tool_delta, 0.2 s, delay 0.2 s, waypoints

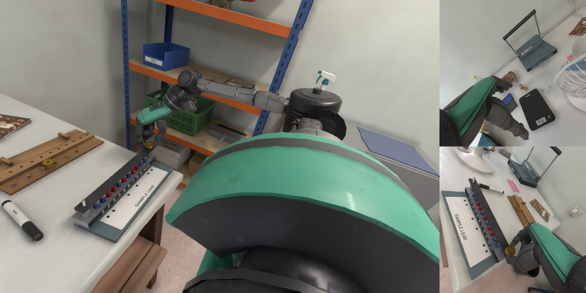R -135 385 526, 0 100 -1, -95 0 -31, 6, tips 14 32 123, 16 63 125, 6 44 65, -10 40 58, -21 41 52. L -470 90 -188, 0 100 0, 95 0 -32, 96, tips 15 12 123, 21 -106 124, 4 -106 125, -13 -107 122, -28 -104 102. Base. Head -72 30. Camera 1223, 12 55 83, 98 -22 0

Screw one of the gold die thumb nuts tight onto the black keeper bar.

R499502500499499534494t506540478i508460476m500501499r500500499l500500499 L500501499500500500500 B500500500 E500500
